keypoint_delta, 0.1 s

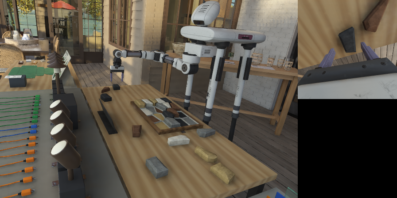R -237 486 1723, 0 100 0, -95 0 -32, 81. Base. Camera 564, 3 35 94, 100 -8 0

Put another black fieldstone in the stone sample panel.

R500500500495500498504500501 B502489500
